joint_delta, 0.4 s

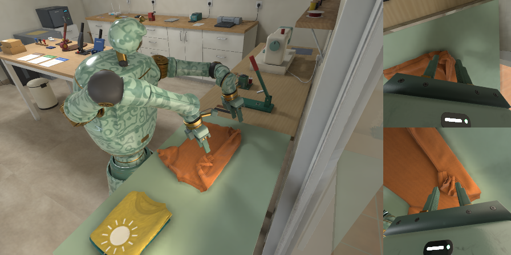R joints 140 12 -128 107 -87 52 9, 519 -24 900, 24 16 -96, 85 -51 12, 39. L joints 90 44 -69 109 113 -132 -14, 561 239 900, 26 16 -95, 85 -51 15, 40. Torso joints 204. Base. Camera 835 -614 1492, -43 68 -59, 86 51 -4

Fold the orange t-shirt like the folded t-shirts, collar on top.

R469486522415575604209503 L540486478411589517590500
